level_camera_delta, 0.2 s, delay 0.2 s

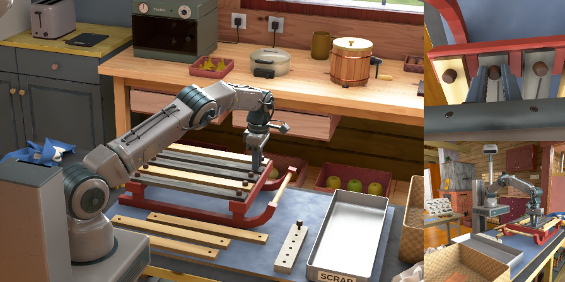R 155 981 1939, -1 100 0, -34 0 -94, 19. Base. Camera 1117, 0 42 91, 100 -1 0

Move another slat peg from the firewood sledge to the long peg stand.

R500491500500500500482 B500500500
